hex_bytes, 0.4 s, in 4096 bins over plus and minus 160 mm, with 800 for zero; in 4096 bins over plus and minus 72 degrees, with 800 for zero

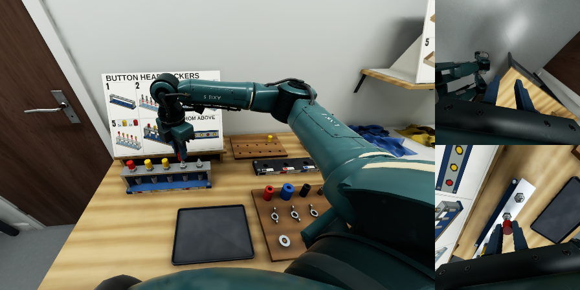R -119 342 378, 1 100 2, 77 0 -64, 19. L -436 253 7, -1 100 0, -50 -1 86, 29. Base. Head -30 39. Camera 491, 0 63 78, 100 0 0

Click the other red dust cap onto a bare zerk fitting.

8017FA917800800800EA0800800800800800800BBA800800800800800
